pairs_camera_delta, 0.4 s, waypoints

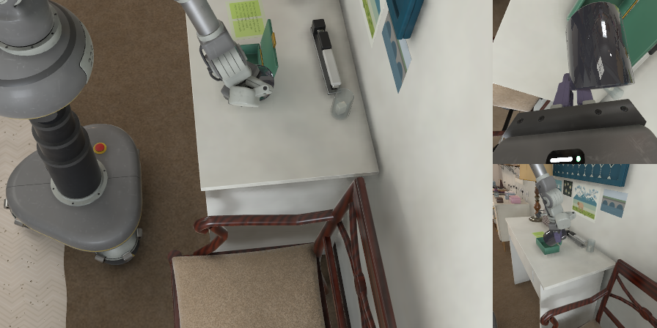R 11 -166 1619, 23 27 93, 51 -85 12, 14. Camera 1487, 1 -47 -88

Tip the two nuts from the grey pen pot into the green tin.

position x=-30 y=-48 z=+37 rotation rx=+12.4 ry=-10.5 rz=+12.6 grip=-13
